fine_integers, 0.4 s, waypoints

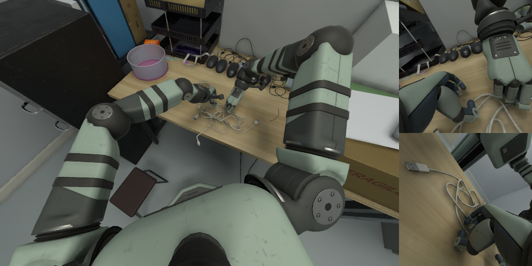R 462 -311 748, 7 8 -99, -60 80 2, 7, tips 14 25 90, 15 54 91, 5 36 62, -8 34 55. L 515 -251 775, -15 -42 -89, -91 41 -4, 17, tips 14 -19 90, 14 -60 92, 6 -37 62, -8 -33 55. Camera 116 -24 1282, 45 -16 -88, -33 -94 0
46151,-31064,74780,-9623,28947,840,732,1442,2538,9033,1473,5417,9135,516,3642,6213,-797,3429,5517,51494,-25079,77490,14780,-23118,4000,1706,1413,-1865,9048,1437,-5991,9183,560,-3671,6220,-830,-3345,5547

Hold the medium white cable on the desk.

46142,-31061,74644,-9583,28972,813,24,1410,2852,9035,1475,4772,9156,527,3651,6143,-795,3428,5527,51502,-25103,77483,14779,-23115,3996,1695,1409,-1830,9055,1434,-5984,9187,561,-3652,6188,-834,-3379,5474
